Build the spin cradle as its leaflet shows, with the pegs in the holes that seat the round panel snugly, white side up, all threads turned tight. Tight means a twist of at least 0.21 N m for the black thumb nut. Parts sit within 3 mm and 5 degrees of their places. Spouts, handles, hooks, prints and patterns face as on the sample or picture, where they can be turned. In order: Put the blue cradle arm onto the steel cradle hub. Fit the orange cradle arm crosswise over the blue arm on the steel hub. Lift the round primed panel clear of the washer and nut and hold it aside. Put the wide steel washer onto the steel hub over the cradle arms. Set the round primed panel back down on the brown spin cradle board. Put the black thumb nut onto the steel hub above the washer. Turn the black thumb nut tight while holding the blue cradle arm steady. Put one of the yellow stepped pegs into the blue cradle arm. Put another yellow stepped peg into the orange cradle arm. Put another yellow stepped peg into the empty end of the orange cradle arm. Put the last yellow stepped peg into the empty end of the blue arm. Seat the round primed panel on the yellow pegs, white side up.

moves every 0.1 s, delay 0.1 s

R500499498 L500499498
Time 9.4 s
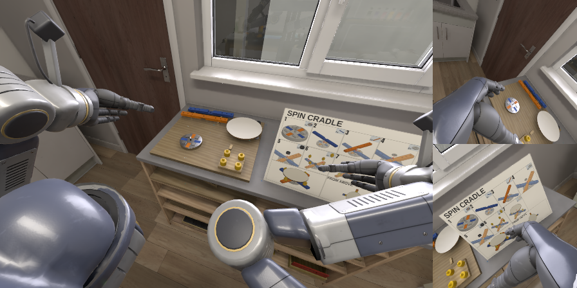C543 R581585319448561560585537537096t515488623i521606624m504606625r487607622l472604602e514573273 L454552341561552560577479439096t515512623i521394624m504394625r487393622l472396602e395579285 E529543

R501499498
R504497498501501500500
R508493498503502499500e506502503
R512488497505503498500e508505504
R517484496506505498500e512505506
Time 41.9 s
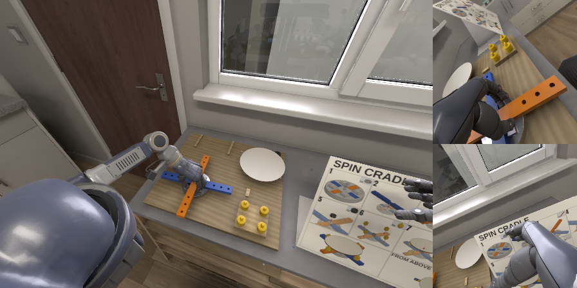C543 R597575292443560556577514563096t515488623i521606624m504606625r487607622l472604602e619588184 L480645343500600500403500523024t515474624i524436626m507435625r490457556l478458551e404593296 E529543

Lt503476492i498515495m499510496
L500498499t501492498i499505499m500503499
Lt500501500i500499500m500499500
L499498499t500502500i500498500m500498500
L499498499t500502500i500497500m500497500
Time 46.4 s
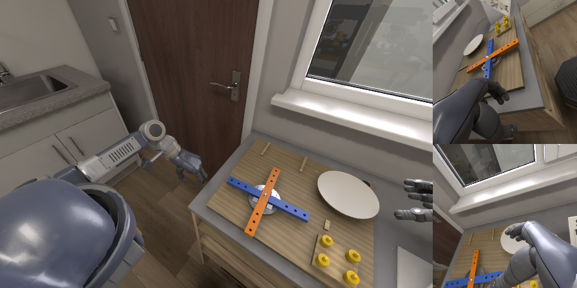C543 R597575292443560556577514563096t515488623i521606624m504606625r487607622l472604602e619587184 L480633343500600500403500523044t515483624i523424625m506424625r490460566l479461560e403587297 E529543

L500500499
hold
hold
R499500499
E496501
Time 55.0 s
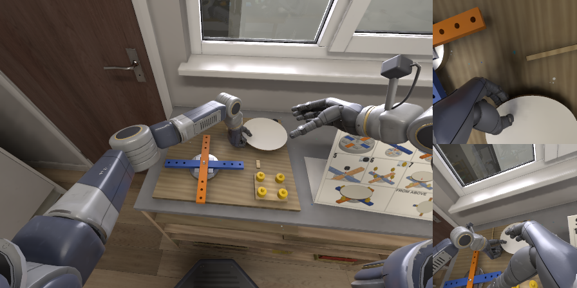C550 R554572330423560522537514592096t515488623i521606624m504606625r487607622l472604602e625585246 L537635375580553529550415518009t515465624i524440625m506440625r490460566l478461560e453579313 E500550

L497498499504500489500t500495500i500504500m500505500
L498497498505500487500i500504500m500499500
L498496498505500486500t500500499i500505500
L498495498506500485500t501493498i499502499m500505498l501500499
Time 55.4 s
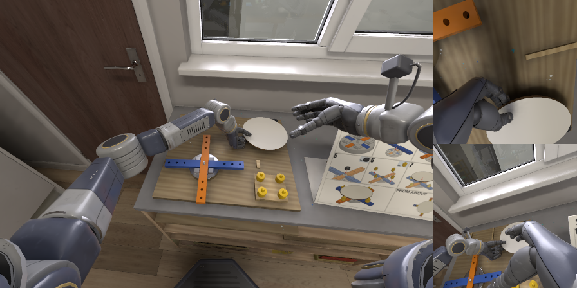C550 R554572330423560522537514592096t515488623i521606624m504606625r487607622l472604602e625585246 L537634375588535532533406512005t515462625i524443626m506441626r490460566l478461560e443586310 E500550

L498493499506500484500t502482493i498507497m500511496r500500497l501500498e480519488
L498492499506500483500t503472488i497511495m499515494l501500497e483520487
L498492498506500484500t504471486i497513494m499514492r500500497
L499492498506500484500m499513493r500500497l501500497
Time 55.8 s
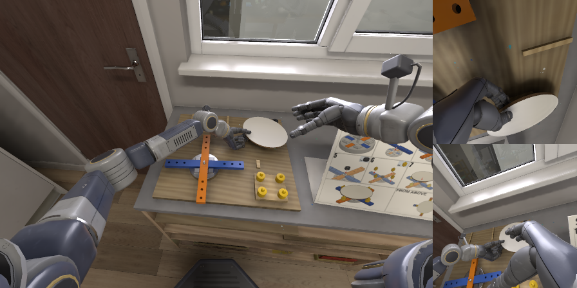C550 R554572330423560522537514592096t515488623i521606624m504606625r487607622l472604602e625585246 L537631375593512534512401504001t515460624i523444625m506445625r490460564l479461558e437593306 E500550

L499493499505500486500t503472486r500500497
L498495499503500491500m499512495r500500497l500500498
L499497499r500500497l500500498
hold
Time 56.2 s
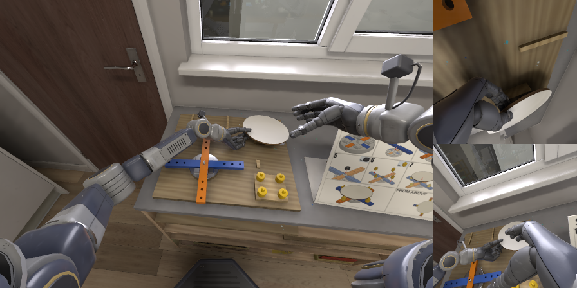C550 R554572330423560522537514592096t515488623i521606624m504606625r487607622l472604602e625585246 L537628375594495534495400498000t516460624i523444624m506445625r490460560l479461554e434601300 E500550

Lm499512494r500499497l500499498
L498498499
L489491500
L478484500t502471486r499499499l500499499
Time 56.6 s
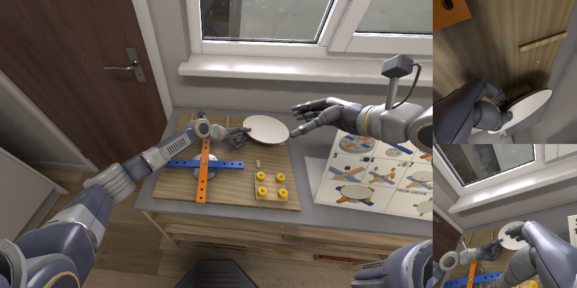C550 R554572330423560522537514592096t515488623i521606624m504606625r487607622l472604602e625585246 L535626375594495534495400499000t516460624i523444624m506445625r491459557l479460552e433601300 E500550

L466482502e478496495
L458485503e475497492
L452491503i499512495r500499499l500499499e475501488
L449496503e477504485
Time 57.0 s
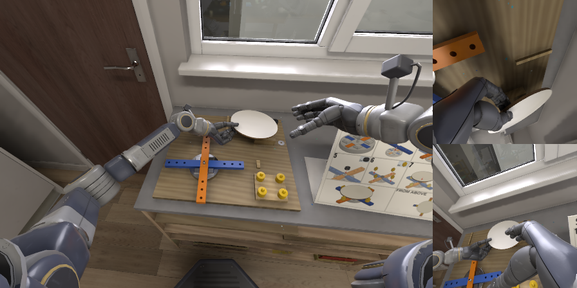C550 R554572330423560522537514592096t515488623i521606624m504606625r487607622l472604602e625585246 L518621376594495534495400499000t516460624i523444624m506445625r490458557l478459552e422600296 E500550

L448498503e479504485
L448499503e481502485
L448500504e484501487
L449501504e486500489
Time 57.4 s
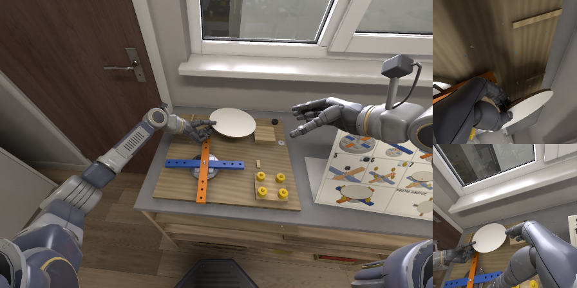C550 R554572331423560522537514592096t515488623i521606624m504606625r487607622l472604602e625585246 L498620378594495534495400499000t516460624i524445624m507445625r490458556l478458551e415601291 E500550

L451505503e488500490
L454510503
L462513503
L472513502i497511496r500499500
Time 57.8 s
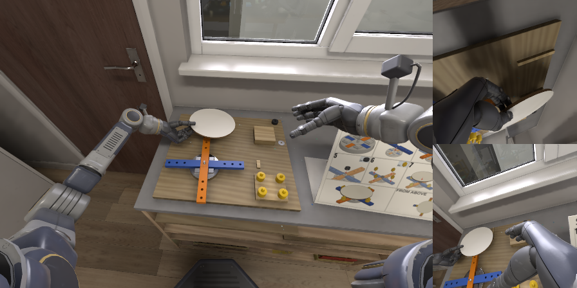C550 R554572331423560522537514592096t515488623i521606624m504606625r487607622l472604602e626585246 L475625380594495534495400499000t516460624i524445624m507445625r490458556l478458551e409602285 E500550

L485508500
L496502499
hold
hold
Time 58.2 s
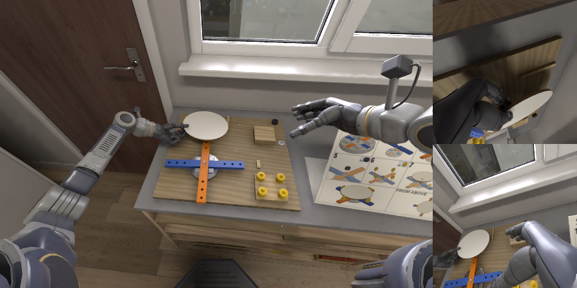C550 R554572330423560522537514592096t515488623i521606624m504606625r487607622l472604602e626585246 L471627380594495534495400499000t516460624i524445625m507445625r490457556l478458551e409602284 E500550

hold
hold
L501499499
hold
hold
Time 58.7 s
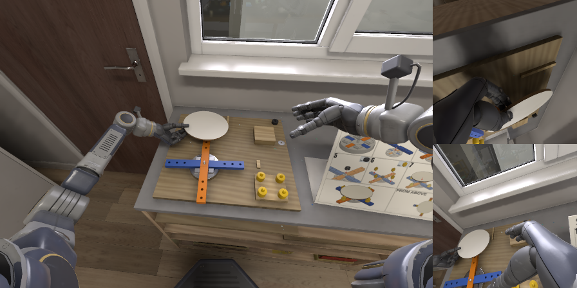C550 R554572331423560522537514592096t515488623i521606624m504606625r487607622l472604602e626585246 L472627381594495534495400499000t516460624i524445625m507445625r490457556l478458551e409602285 E500550

hold
Rm500499500
Ri498500500m500485500r500492501l500499501
Ri496500500m500453485r500462496l502480507
Ri495500500m501445465r502437471l505448498
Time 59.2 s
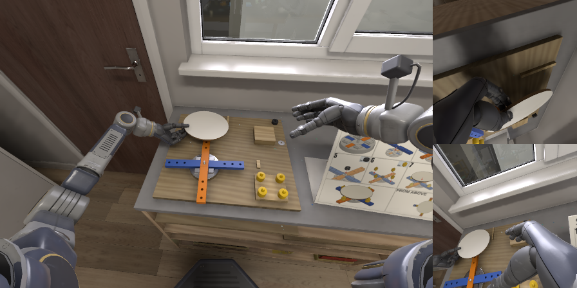C550 R554572331423560522537514592096t515488623i520606624m504597625r487602622l472603603e626585246 L472627381594495534495400499000t516460624i524445625m507445625r490457556l478458551e409602285 E500550

Rm502458453r502446450l507437471
Ri498500500m502482464r502473451l505458452
Rr501495472
Rm501498494l500500482
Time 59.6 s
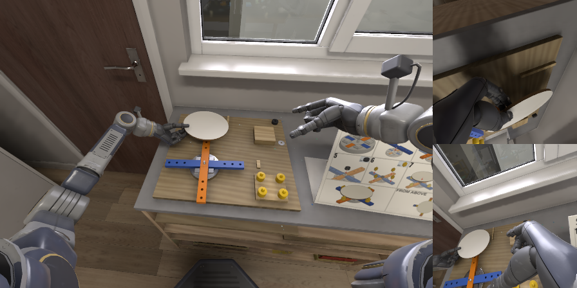C550 R554572330423560522537514592072t515488623i516604624m506545578r489540572l479537570e626585246 L472627381594495534495400499000t516460624i524445625m507445625r490457556l478458551e409602285 E500550

hold
R501504502499501498500t500508501i500492501m500500499r500500499l501500498
R504511507498502495500t500512501i500489501
R506518512497503493500t500513501i500488501
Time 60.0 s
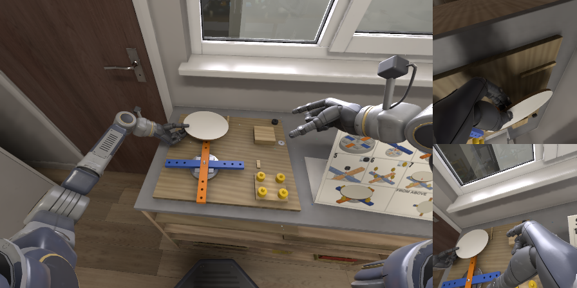C550 R555575332426563522539514591061t515495624i516598625m506544574r490540567l479538560e626584247 L472627381594495534495400499000t516460624i524445625m507445625r490457556l478458551e409602285 E500550

R509524517495504490500t500511497i499487491
R510528520494504488500t500511491i500486486
R510531521494505487500t501513483i501488483e501486520
R511531521495505487500t500510485i501491490e500488519 Lt501471486
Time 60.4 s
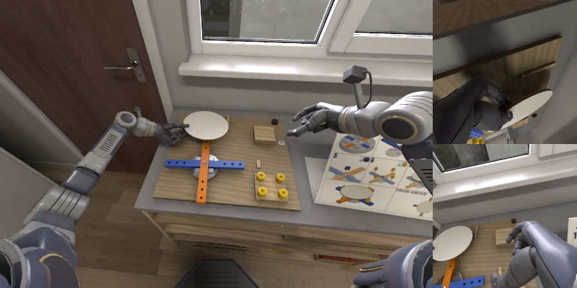C550 R560588341439576520546515587036t516511616i516580612m506544574r490540566l479539560e626580254 L472627381594495534495400499000t516460624i524445625m507445625r490457556l478458551e409602285 E500550

R511531522495505487500t500508491i500497496e498490522
R510531522494505487500i500497499e496490526
R510531522494505487500t500501500i500499500e494492527
R510531522494505486500t500503499i501494499m500500499r500500499l500501499e493491528
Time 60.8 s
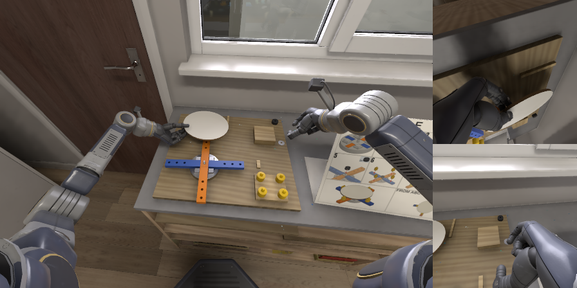C550 R566603351456588516555512583026t516518607i516575608m506544574r490540566l479539560e625576264 L472627381594495534495400499000t515460624i524445625m507445625r490457556l478458551e409602285 E500550

R511532521494505486500t500501499i500499500m500500501
R511532521494506487500t500503499i500497499m500500499
R510532522495505487500t501500500i500502500m500500501
R510532522495505487500e483498530
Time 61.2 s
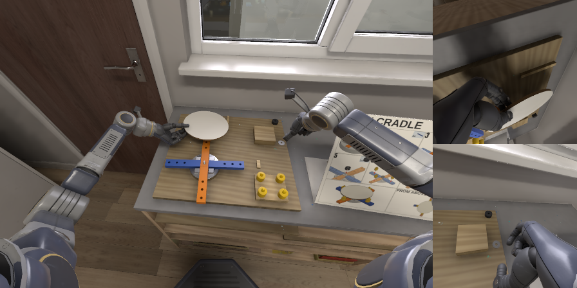C550 R571617361476597510563508577023t516520606i517572607m506544574r490540566l479539559e620574276 L472627380594495534495400499000t515460624i524445625m507445625r490457556l478458551e409602284 E500550

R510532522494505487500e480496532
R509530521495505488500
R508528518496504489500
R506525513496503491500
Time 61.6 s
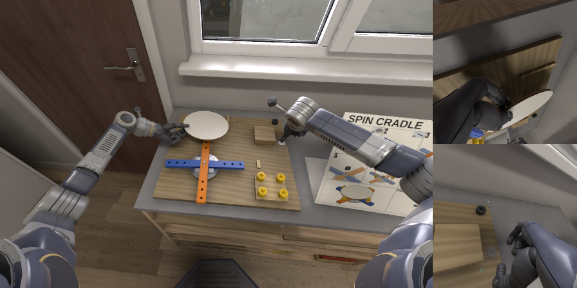C550 R576632370494600503569502572024t517520607i517574607m506544575r490540566l479539559e611575288 L472627380594495534495400499000t515460624i524445625m507445625r490457556l478458551e409602284 E500550

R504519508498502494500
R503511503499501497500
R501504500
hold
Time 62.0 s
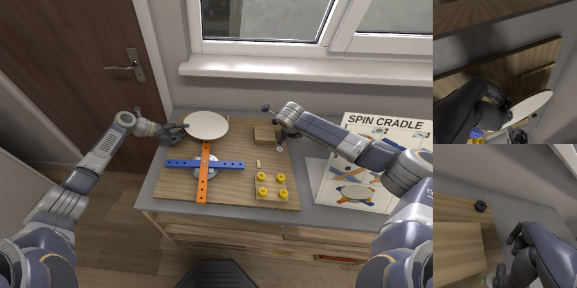C550 R578637373500600500571500571024t517520607i517574607m506544575r490540566l479539559e608576292 L472627380594495534495400499000t515460624i524445625m507445625r490457556l478458551e409602284 E500550

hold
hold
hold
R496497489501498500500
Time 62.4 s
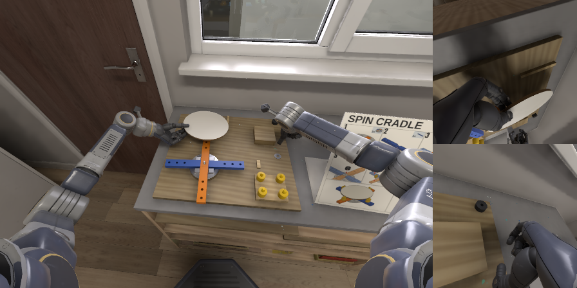C550 R578637373500600500571500571024t517520607i517574607m506544575r490540566l479539559e608576292 L472627380594495534495400499000t515460624i524445625m507445625r490457556l478458551e409602284 E500550

R491496479501495500500e510496491
R488496473500493500500
R488497472500493500500
R490501478500494500500
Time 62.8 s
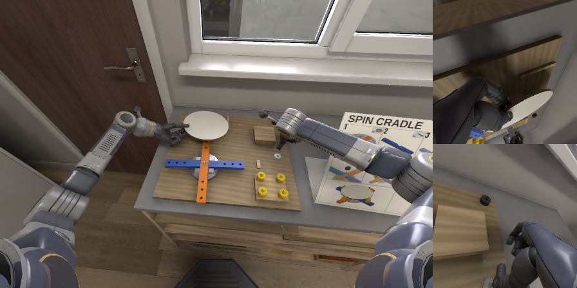C550 R574636364500600501565499576024t517520607i517574607m506544575r490540566l479539559e611575288 L472627380594495534495400499000t515460624i524445625m507445625r490457556l478458551e409602284 E500550

R494504486
R497503493499498500500
hold
hold
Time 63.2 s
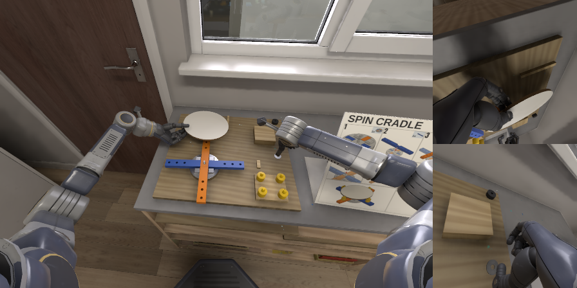C550 R571637359500600500561500579024t517520607i517574607m506544575r490540566l479539559e613577285 L472627380594495534495400499000t515460624i524445625m507445625r490457556l478458551e409602284 E500550

hold
hold
hold
R500499500
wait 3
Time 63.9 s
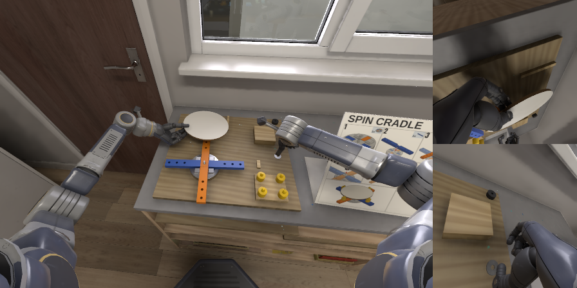C550 R571637359500600500561500579024t517520607i517574607m506544575r490540566l479539559e613577285 L472627380594495534495400499000t515460624i524445625m507445625r490457556l478458551e409602284 E500550

R498503495
R496508492
R495512490
R495514490
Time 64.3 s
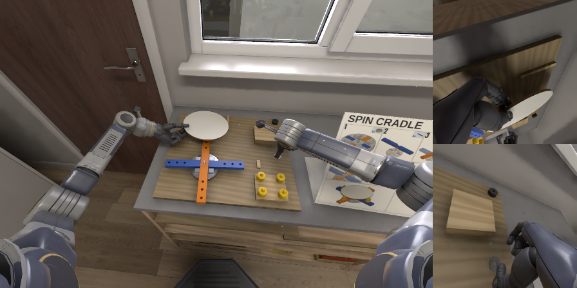C550 R570640358500600500561500579024t517520607i517574607m506544575r490540566l479539559e613578284 L472627380594495534495400499000t515460624i524445625m507445625r490457556l478458551e409602284 E500550

R496514492e498505500
R497512495
R499509497 Lt500471486i498510496
R500507498
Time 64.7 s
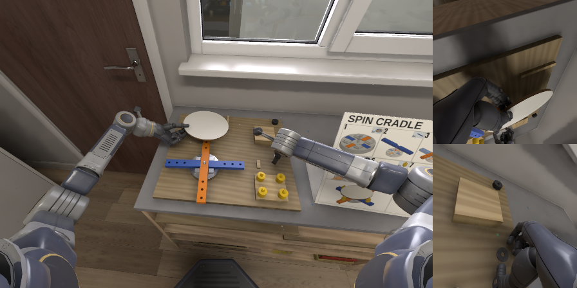C550 R569646355500600500561500579024t517520607i517574607m506544575r490540566l479539559e613581284 L472627380594495534495400499000t515460624i524445625m507445625r490457556l478458551e409602284 E500550

hold
hold
Rt500504500i500496501
hold
Ri500496501
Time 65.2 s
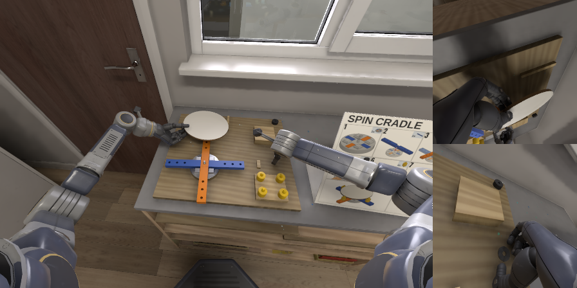C550 R569646355500600500561500579022t517521606i517573607m506544575r490540566l479539559e613582284 L472627381594495534495400499000t515460624i524445625m507445625r490457556l478458551e409602285 E500550

Rt500504501i500496501
Ri500496501
Ri500496501
Rt501503500i501496501
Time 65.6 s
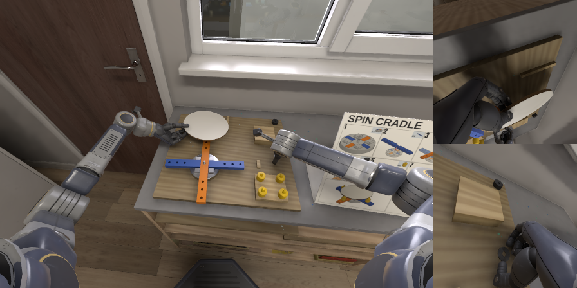C550 R569646355500600500561500579017t517524606i517568607m506544575r490540566l479539559e613582284 L472627381594495534495400499000t515460624i524445625m507445625r490457556l478458551e409602285 E500550

R501504499t501503500i501496501
Rt501503500i501496501
Rt500503501i500496501
Rt500499500i499500500
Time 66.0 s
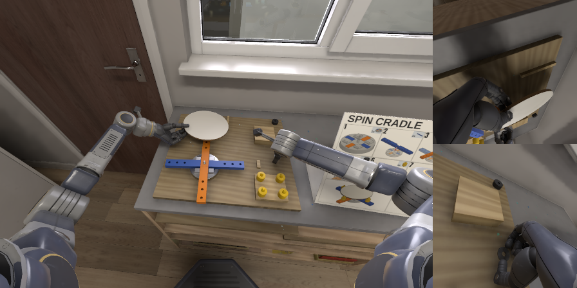C550 R569646356500600501561499579013t517526606i518564607m506544575r490540566l479539559e613582284 L472627381594495534495400499000t515460624i524445625m507445625r490457556l478458551e409602285 E500550

R499504498t500502499i500498499m500500498r500501499l500500499
Rt500503499i500497499m500500497r500500497l500500497
Rm500500497
Rm500500497r500500497
Rm500500497r500500497l501501498
hold
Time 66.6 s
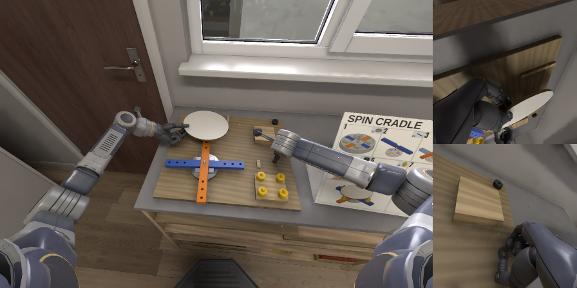C550 R569646355500600500561500579012t517527606i518565607m506544571r490540563l478540556e613582284 L472627381594495534495400498000t515460624i524445625m507445625r490457556l478458551e409602285 E500550

Rm500500497r500500497l501501498
hold
R500502498m500500497r500501498l500500498
R500498498
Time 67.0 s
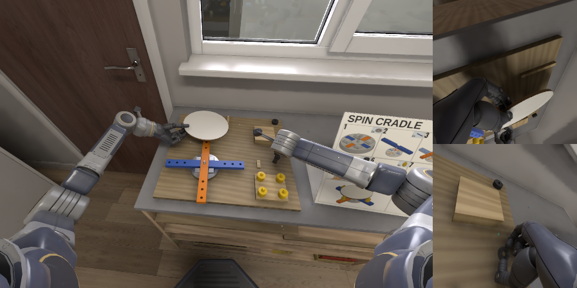C550 R569646355500600500561500579012t517528606i518565607m506544567r490540559l479541554e613582284 L472627381594495534495400499000t515460624i524445625m507445625r490457556l478458551e409602285 E500550

R500494498m500501497l500501499
R500491499r500501499
R493489498501498500500t500501499m500500499r500501499
R482488495501494500500t500500499i500497499m500499502r500501501l500499501e497494507
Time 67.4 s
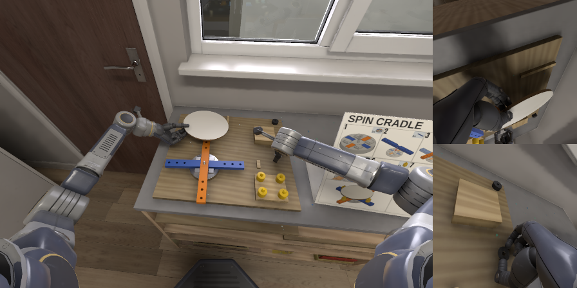C550 R568643355500600500560500580012t517528607i517565608m506545564r490541558l479542553e613581284 L472627380594495534495400499000t515460624i524445625m507445625r490457556l478458551e409602284 E500550

R469488493500489500500e493493512
R458488492499486500500m500500503r500500502l500499502e489494516
R451489491500483500500e485496518
R449491490500482500500e483497519
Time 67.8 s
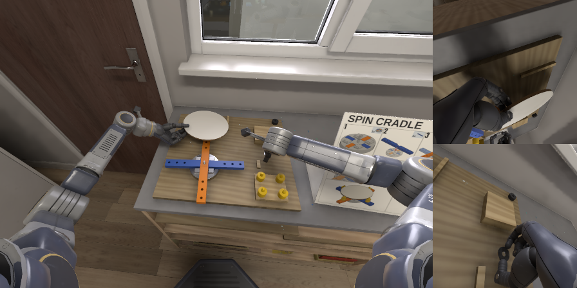C550 R553639352500600500546500589012t517527606i518565608m506544567r490542559l478540554e610578288 L472627380594495534495400499000t515460624i524445625m507445625r490457556l478458551e409602284 E500550

R449492489500482500500e480498520
R449492489500482500500e478498520
R449491490500482501500e476496520
R449491490500483501500e475497519
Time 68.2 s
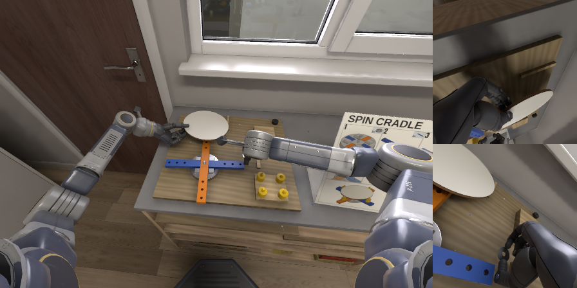C550 R531635348501600500519500598012t517527606i518565608m506544568r490542560l478540555e602577297 L472627380594495534495400499000t515460624i524445625m507445625r490457556l478458551e409602284 E500550

R449492490500483500500e472498519
R449493490500482500500e471497518
R451493490500482501500e471495516
R454494491500484501500
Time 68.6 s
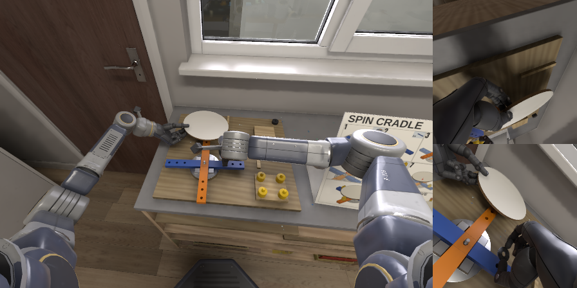C550 R508632344501600500492500600012t517527606i518565608m506544568r490542560l478540555e590575305 L472627380594495534495400499000t515460624i524445625m507445625r490457556l478458551e409602284 E500550

R463497493500487501500
R476502494500491500500
R488504496
R497502498501499501500
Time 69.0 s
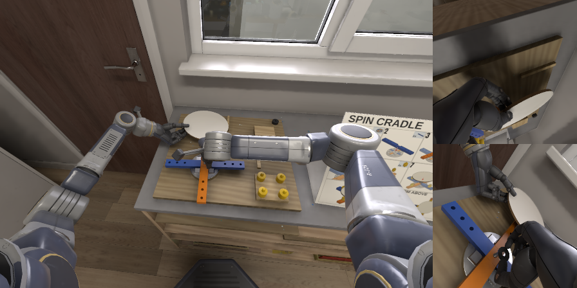C550 R494631341501600500475500597012t517527606i518565608m506544568r490542560l478540555e580575310 L472627380594495534495400499000t515460624i524445625m507445625r490457556l478458551e409602284 E500550

hold
hold
hold
hold
R500501499
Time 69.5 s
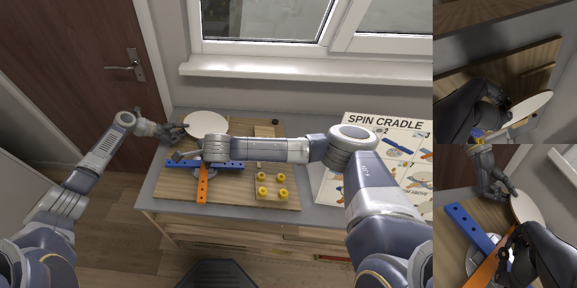C550 R493632341500600500475499597012t517527606i518565608m506544568r490542560l478540555e579575310 L472627380594495534495400499000t515460624i524445625m507445625r490457556l478458551e409602284 E500550

R500503499
R500505499
R501506499
R501505499
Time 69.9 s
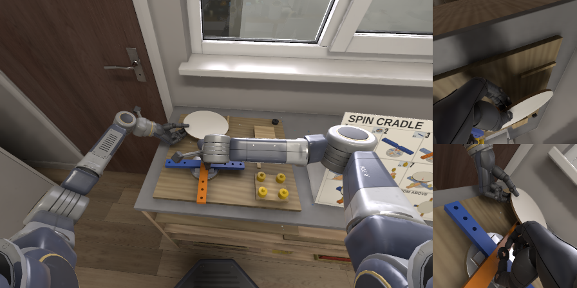C550 R493633341500600500475499597012t517527606i518565608m506544568r490542560l478540555e579576309 L472627380594495534495400499000t515460624i524445625m507445625r490457556l478458551e409602284 E500550

R501504499e499497501
Re499497501
hold
hold
